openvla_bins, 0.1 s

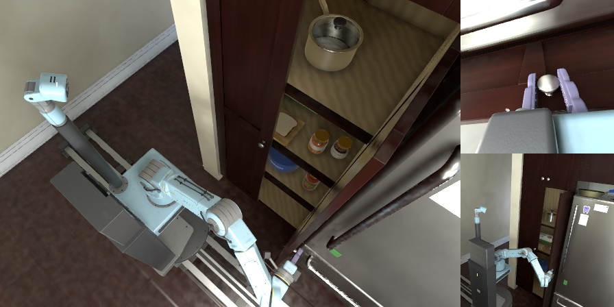R 252 360 1110, 61 -70 36, 0 45 89, 30. Base. Camera 2069, -1 -45 -89

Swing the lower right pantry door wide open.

128 128 128 128 128 128 178 128 128 128
